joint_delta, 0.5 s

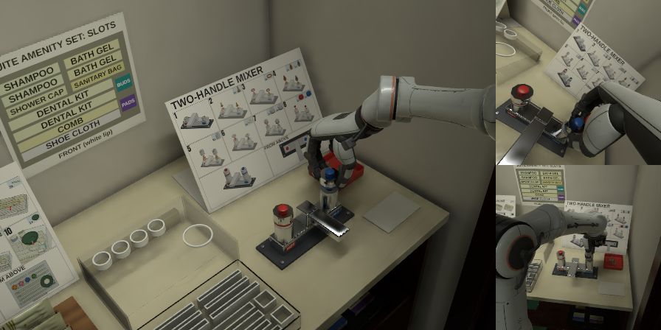R joints 20 5 112 15 36 -47, 619 -128 135, -1 0 -100, 100 2 -1, 37, tips 22 35 177, 34 94 178, 9 92 177, -15 61 79, -31 59 72. Torso joints 408. Base. Camera -11 595 964, 61 -47 -64, -64 -76 -6

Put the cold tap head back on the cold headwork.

R500507510518481491485t502518496i499490498m499493498r500500500l501500501 B500500500
